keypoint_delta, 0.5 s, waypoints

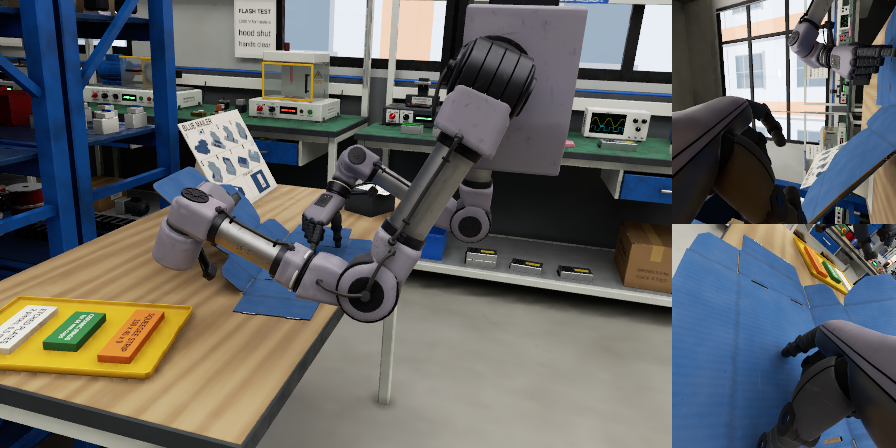R -14 485 1307, -4 100 2, -64 -1 -77, 72, tips 15 -12 123, 26 106 124, 5 44 74, -11 40 67, -27 38 59. L -247 334 1096, -41 29 87, -66 57 -50, 28, tips 16 -17 108, 24 -76 109, 5 -43 75, -11 -40 66, -27 -38 59. Base. Camera 498, 1 30 95, 100 -4 0

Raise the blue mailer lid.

R505488502487503489497497502t502507503i500498500m500500501r500500501l500500500 L488494497494524482488513494t500501500i500500500m500500500r500500500l500500500 B500500500
